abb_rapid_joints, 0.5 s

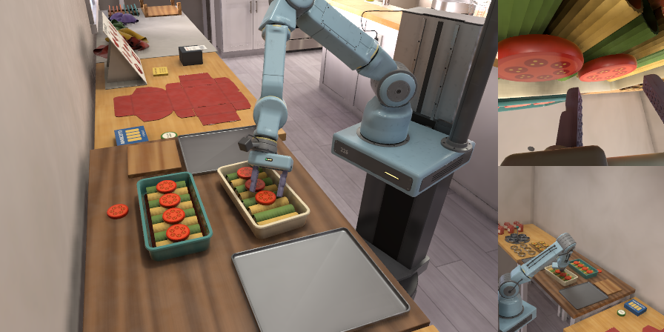R joints 40 49 47 117 28 -8 107, 616 30 62, 55 39 -74, -56 83 1, 56. Torso joints 555. Camera 1093 632 616, -51 -67 -54, -79 61 0
MoveAbsJ [39.8,49.0,47.4,116.9,28.2,-8.0,107.2], vmax, fine, tool0;
g_MoveTo 56.4;
Set_torso [555.4];

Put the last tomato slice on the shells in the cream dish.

MoveAbsJ [30.7,44.4,34.0,105.2,35.9,-1.4,111.0], vmax, fine, tool0;
g_MoveTo 0.3;
